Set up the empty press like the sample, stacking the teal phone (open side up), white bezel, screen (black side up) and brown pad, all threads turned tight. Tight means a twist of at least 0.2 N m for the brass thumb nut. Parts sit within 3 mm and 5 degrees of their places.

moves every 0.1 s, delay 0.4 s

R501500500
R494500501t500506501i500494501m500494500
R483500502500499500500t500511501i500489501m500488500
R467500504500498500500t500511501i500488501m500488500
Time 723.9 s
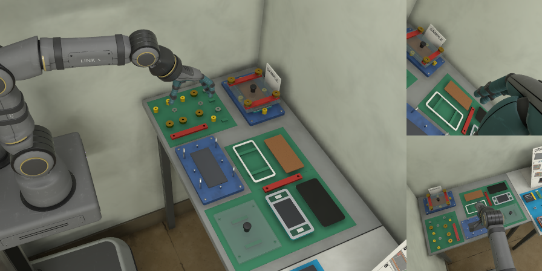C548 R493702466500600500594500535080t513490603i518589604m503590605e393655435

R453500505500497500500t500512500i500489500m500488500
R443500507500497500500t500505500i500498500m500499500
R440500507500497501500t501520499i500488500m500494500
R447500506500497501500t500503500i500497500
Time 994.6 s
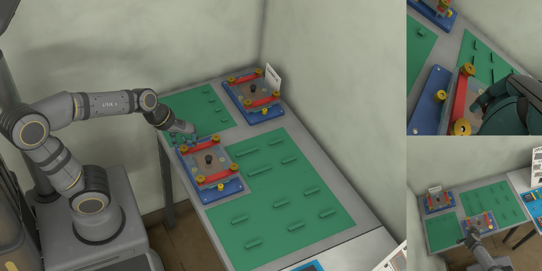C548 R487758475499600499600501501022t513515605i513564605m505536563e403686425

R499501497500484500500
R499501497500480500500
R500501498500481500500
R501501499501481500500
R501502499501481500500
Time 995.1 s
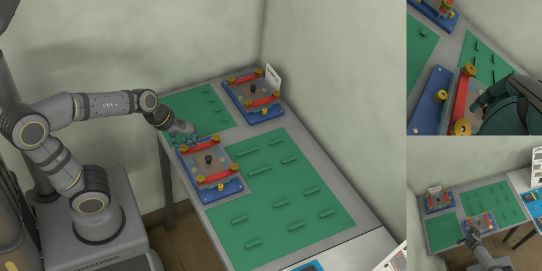C548 R487758475499600499600501506022t513515605i513564605m505536563e403686425

R501502499500480500500
R500502499500479500500
R500502499500479500500
R501502499500478500500
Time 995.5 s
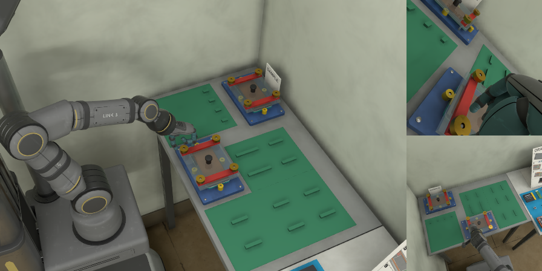C548 R487759474499600499595501530022t513515605i513564605m505536563e404686419

R501502500500478500500
R501502500500477500500
R501502500500478500500
R501502500500478500500
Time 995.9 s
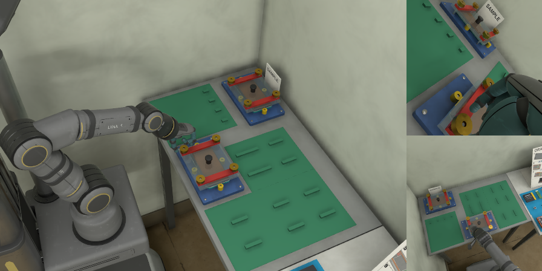C548 R486759474500600500584500554022t513515605i513564605m505536563e408686413

R501502500500478500500
R501502500500477500500
R501501499500478500500
R501501499500479500500
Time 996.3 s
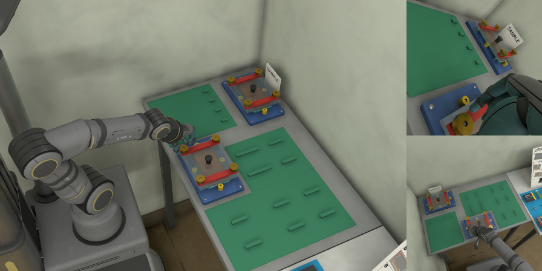C548 R487760474500600500566500575022t513515605i513564605m505536563e414686406

R500501500500479500500
R500501500500480500500
R501501500500481500500
R501501500500482500500
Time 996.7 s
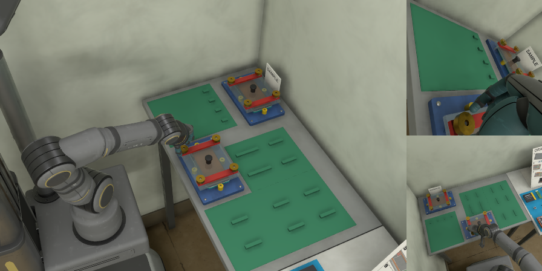C548 R487761474500600500543500590022t513515605i513564605m505536563e422686401

R501501500500483500500
R500501500500484500500
R501501500500485500500
R501500500500487500500
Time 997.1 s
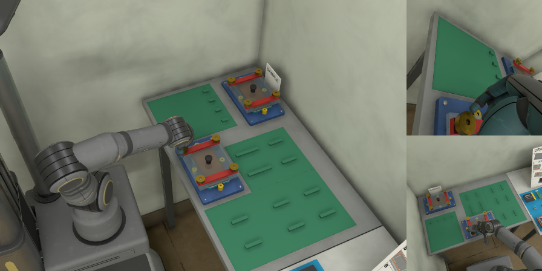C548 R487761474500600500520500598022t513515605i513564605m505536563e429687399

R501500500500492501500
R500500500500496500500
hold
hold
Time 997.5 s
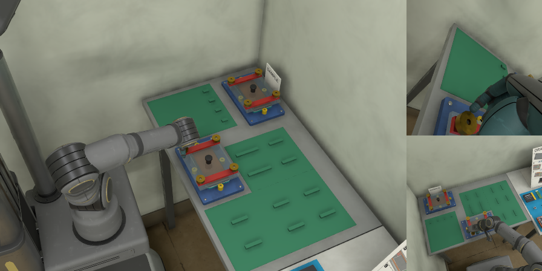C548 R487762474500600500500500600022t513515605i513564605m505536563e434688399

hold
Rt500505500i500495500
hold
R501499499t500505500i500495500
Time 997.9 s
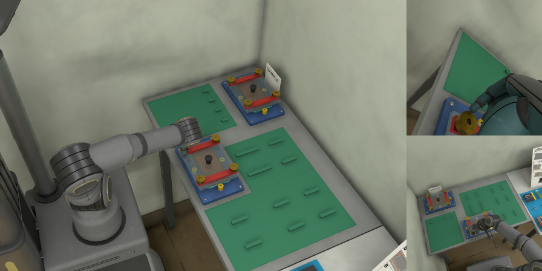C548 R487762474500600500494500600022t513515605i513564605m505536563e436688399

Rt500505500i500495500
Rt500505500i500495500
R500500500t500505500i500495500
Rt500506498i501493498
Rt502521492i504478492m500500498
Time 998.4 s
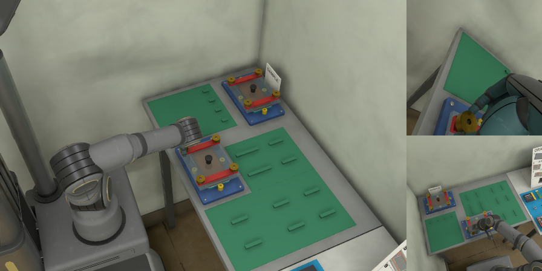C548 R487762474500600500494500600015t513520605i513559605m505536563e436688399

Rt504534483i506466483m500500497
Rt505538480i507463479
Rt504535483i505465481m500500497
Rt504535482m500500497
Rt504536480i506464479
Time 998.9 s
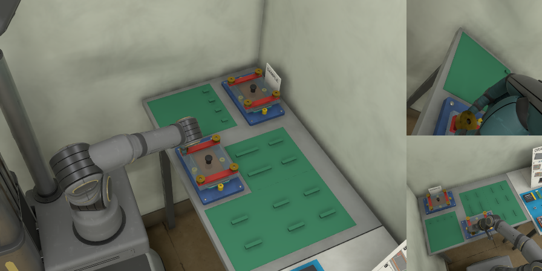C548 R487762474500600500494500600010t513523604i514556605m505537562e436688399

Rm500500497
R503500500500505500500
R503500500500513500500
R503499500500518500500m500500498
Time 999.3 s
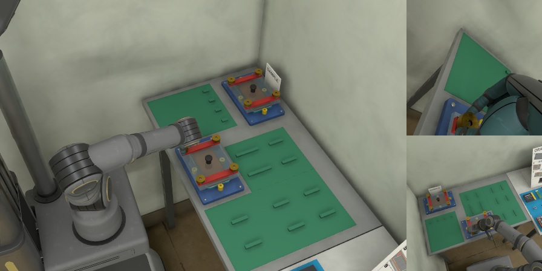C548 R486762474500600500494500600008t514525604i514555605m505537558e436688398

R503500500500519500500
R503500500500518500500
R504500500500517500500t507536480m500501498
R504499499500517500500
R504499499500517500500t510536480i505465479
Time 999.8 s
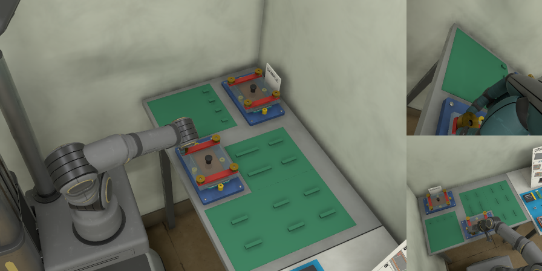C548 R486762474500600500506500600008t512525604i514555605m505537555e433688399

R504499499500517500500
R505499499500517499500t513536480
R505499499500515499500
R505499498500512499500
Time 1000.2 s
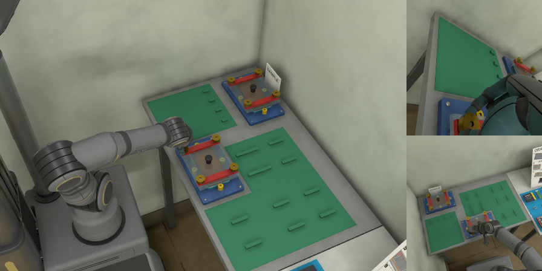C548 R486762474499600500526500597008t508525603i515554605m505537553e427687399

R506499498500509500500t515537480
R506499498500507500500
R506499498500507500500t516537480
R506499497500507499500
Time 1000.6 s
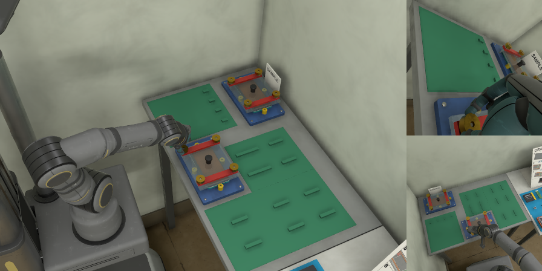C548 R485762474499600500544501590007t506525603i516553605m505538553e422686401

R505499497500507499500t517537479i505467480
R501500499500499500500
hold
hold
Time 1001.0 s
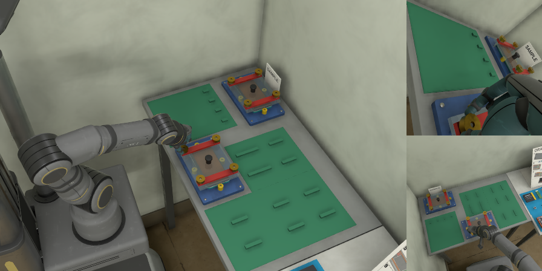C548 R485762474499600500551501586007t506525603i516553605m505538553e420686403

R504500498t502531482i505468480
Rt495510496i506471482
Rt494503501
Rt494500502i505475486m500501499
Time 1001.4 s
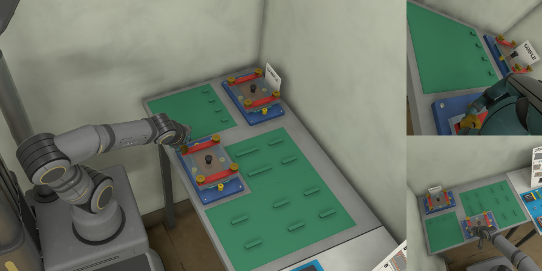C548 R485762475499600500552501586003t516529603i514552604m505538553e420686403

Rt493494504i503482490m500501498
R502499496t493488507i502489494
R502498499t492482510i500496498m500501498
R502495499t491476511i498503500m500501498
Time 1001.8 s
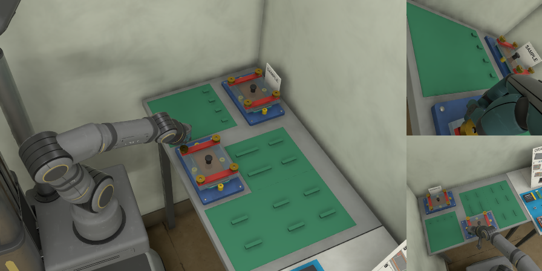C548 R485762476499600500552501586000t523554592i514545603m505538553e420686403

R502492499i499504501m500499502
R502489498m500498504
R501490498t494492503i500497499m500498505
R502492498t495499500i501494498m500500502
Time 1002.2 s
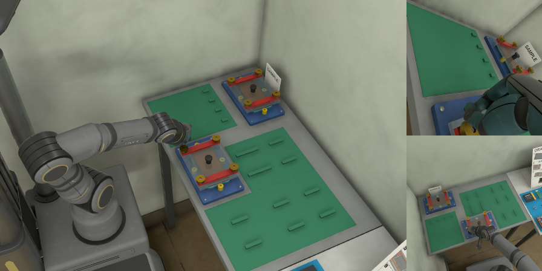C548 R485762476499600500552501586000t522549595i514547603m505539551e420686403

hold
Ri500497500m500501499
Rt498496502i498507503m500499509
Rt498498502i499504503
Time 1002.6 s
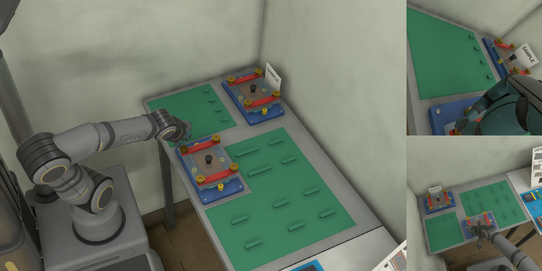C548 R485759476499600500552501585000t519532603i513550604m505537553e419686403

Rt499500502i500501502
Rt499490500i499507500m500500502
Rt500485500i500513500
Rt500484500
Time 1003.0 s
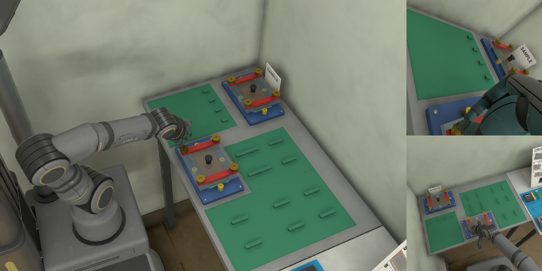C548 R485758475499600500552501585000t514533603i514547604m505537555e419686403

Rt500490500i500509500
hold
hold
hold
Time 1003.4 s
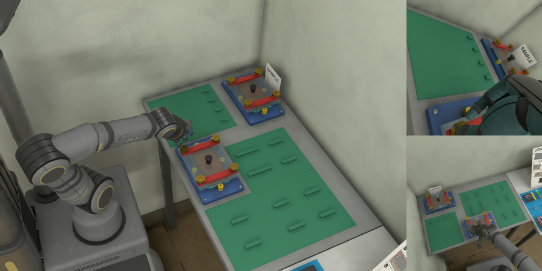C548 R485758475499600500552501585008t513525605i513555605m505536562e419686403

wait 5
R500499500
R501496500
R501495499500495500500
R503494497500487500500
R503498496500476500500
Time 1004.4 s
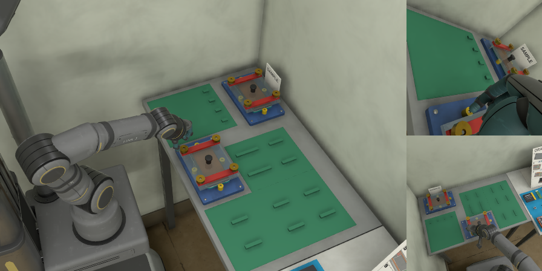C548 R485758475499600500552501585022t513515605i513564605m505536562e419686403

R503504496500468500500
R503510497500463500500
R502511498500460500500
R502510499500459500500e540501507
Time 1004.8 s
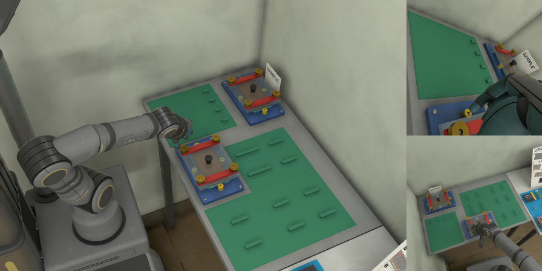C548 R486756475499600500544501590022t513515605i513564605m505536562e420687402

R501509499500459500500
R501507500500462500500
R501505500500466500500
R501503500500475500500
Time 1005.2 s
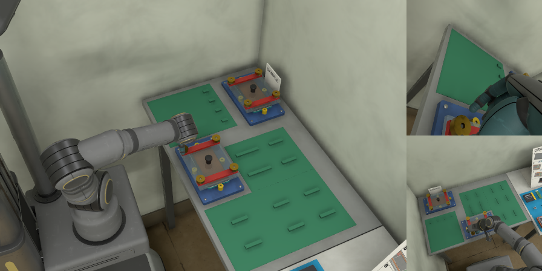C548 R486759474500600499499501600022t513515605i513564605m505536562e431687400

R501502500500486500500
hold
hold
hold
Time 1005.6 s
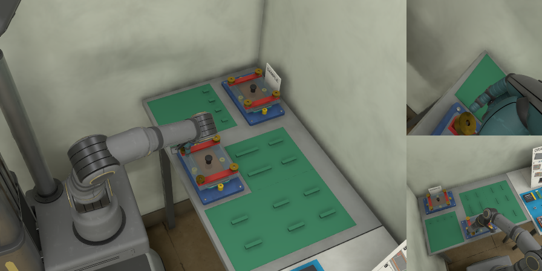C548 R487761474500600500455500589022t513515605i513564605m505536562e444688404

R500499499500495500500
R500500499500490500500
R501500499500491500500
hold
R501499500500499500500
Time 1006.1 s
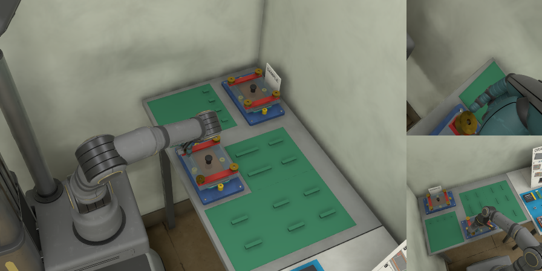C548 R487762474500600500448500585022t513515605i513564605m505536562e448688405

R500499500
hold
Rt500504500i500497500
Rt500507500i500495500
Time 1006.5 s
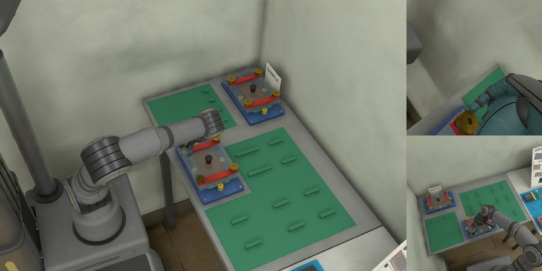C548 R487762474500600499440500580022t513515605i513564605m505536562e451689405

Ri500495500
Rt500505500i500495500
Rt500505500i500495500
Rt500499500i500495500
Rt500507498i500493498
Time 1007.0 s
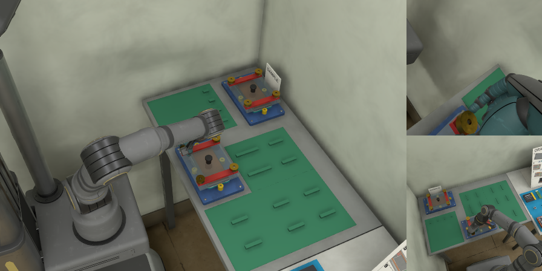C548 R487762474500600500440500580018t513518605i513562605m505536562e450689405

Rt502522492i503479492m500501498
Rt504535484i506468484m500500497
Rt503528488i505474488
Rt502530487i506471486m500500497
Rt502533484i506468483
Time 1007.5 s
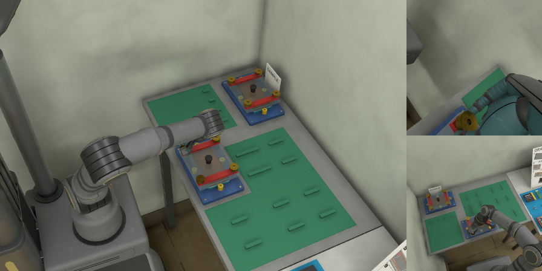C548 R486762474500600500440500580010t513523604i512556605m506536562e450689405

Rt503536481i507465480m500500497
hold
R500500500500501500500m500500497
R500499500500508500500
R500499500500515500500
R500500500500519500500t502536481m500501498
R500500500500518500500
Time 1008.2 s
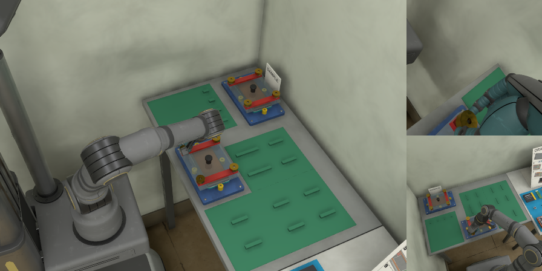C548 R487762474500600500440500580008t515525604i513555605m506536556e450689405

R500499500500517500500
R500499500500516500500
R501499500500516500500
R501499501500516500500
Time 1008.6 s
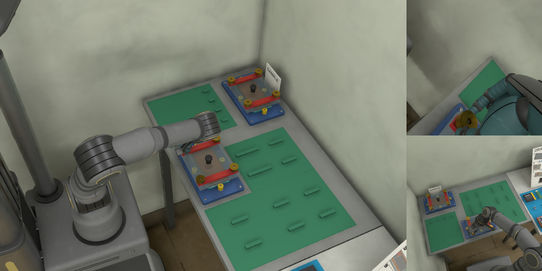C548 R487762474500600500452500588008t513525604i513555605m506537554e446688404

R502499501500516500500t510535481
R502499501501516500500
R502499500501516500500
R502499500500516500500t513536481i505467481
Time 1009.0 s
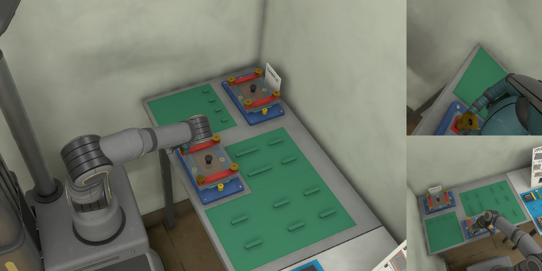C548 R486762474500600499471500596008t508525604i514554605m506538553e440687403

R502499500500516500500
R503499500500516499500t516536480
R503499500500517499500
R503499499500516500500
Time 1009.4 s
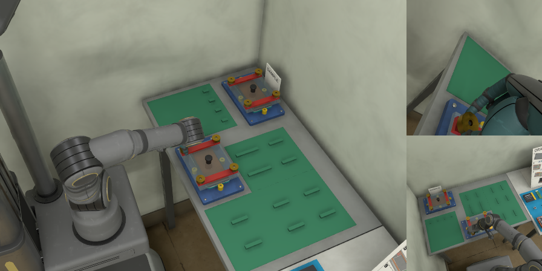C548 R486762474499600500491500600008t506525603i515553605m506538553e436687402

R503499499500513500500t519536480
R503499499500509500500
R503499499500507499500
R503499499500507500500t522536480
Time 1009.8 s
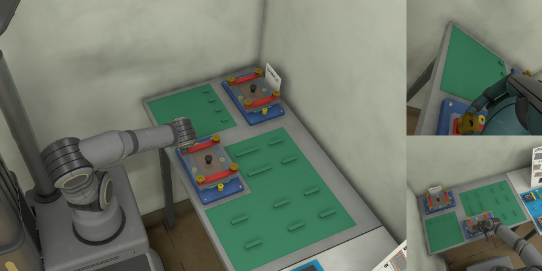C548 R486762474500600500510500599007t504526603i515553604m506538553e431687401

R503499499500507500500
R501500499500499500500
R501500499500496500500t523536479
hold
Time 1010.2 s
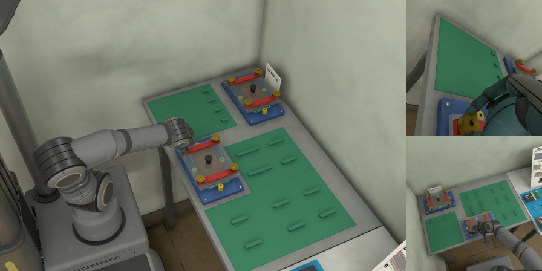C548 R486762474499600500523500597006t503526602i516552604m506538553e427686401

hold
hold
Rt515524491i502478490
Rt503504499i500496499
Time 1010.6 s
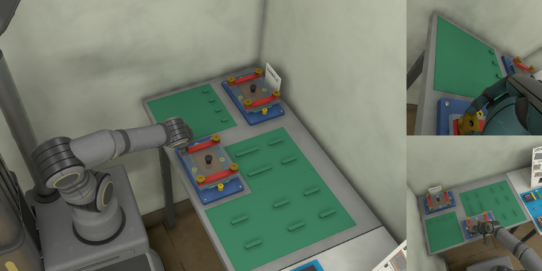C548 R486762474499600500523500597006t503526603i516552604m506538553e427686401

Rt500499500i501501500
Rt501499500i502501500
Rt501498500i501501500
R501500500t501498500i500501500
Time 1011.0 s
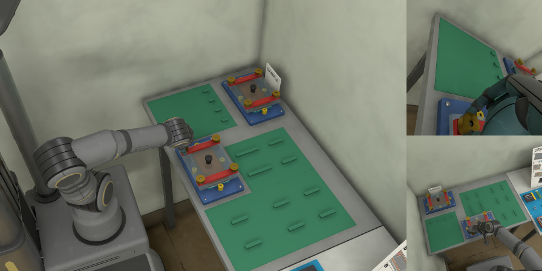C548 R486762474499600500522500598008t504525603i514553604m506538553e428686401

Rt504490500i500508500m500499503
Rt506491501i498512500m500499506
Rt507494501m500499506
Rt505498501i497503500m500500505
R501495499t503500501i498498500m500500504
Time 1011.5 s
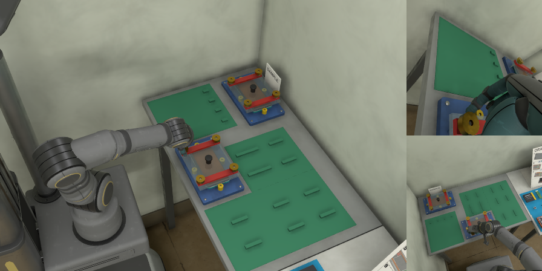C548 R486762474499600500523500597011t503523603i516556605m506538553e427686401

R501484498
R505475491500496500500t502500500
R512473475500489500500
R520478459500481500500t501500500
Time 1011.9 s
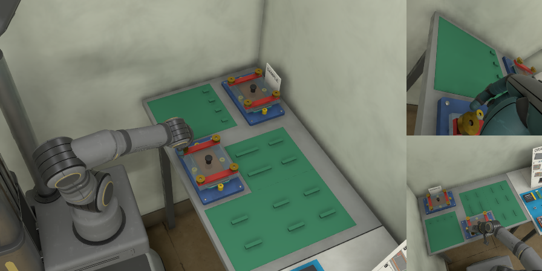C548 R486762474499600500523500597024t510515604i514567605m506536559e427686401

R525487447500474500500
R526499445500471500500e527506490
R524513450499470500500e534508490
R518524461499471500500e537511490
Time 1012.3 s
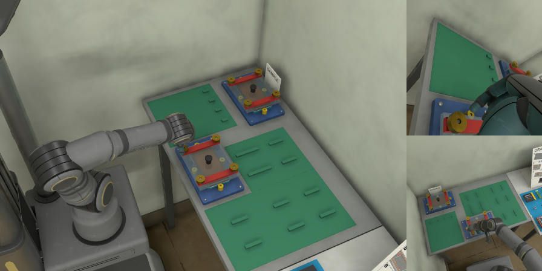C548 R487755471500600500518500598023t512515604i513564605m506536562e426687399

R511527477499473499500e535512492
R505523491500478499500e527510495
R501513499499487500500e516506498
R500505500499495500500e507502500
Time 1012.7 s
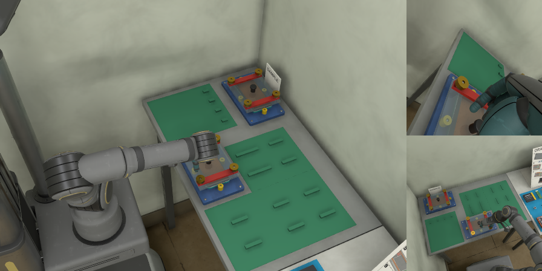C548 R496753452500600501485499599023t513515604i513564605m506536562e434690394

Re501500501
hold
hold
Rt500504500i500496500
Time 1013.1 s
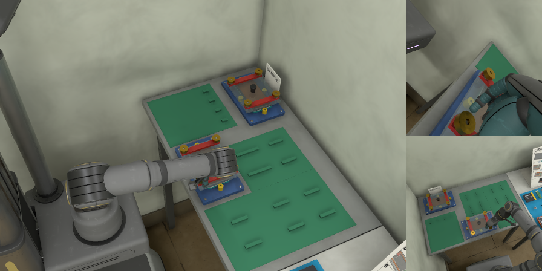C548 R499761446500600501458500591023t513515604i513564605m506536562e444694392

Rt500505500
Ri500496500
Rt500504500i500496500
Rt500504500i500496500
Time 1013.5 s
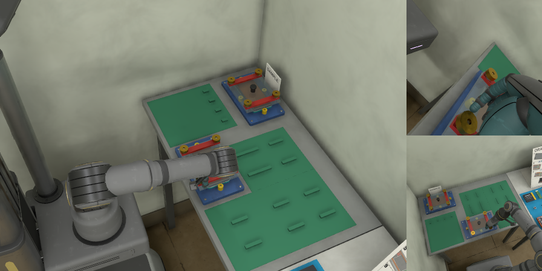C548 R499761446500600500457500590023t513515604i513564605m506536562e445694392

Rt500504500i500496500
Rt500504500i500496500
Rt500502500i500501500
Rt501512497i502489497
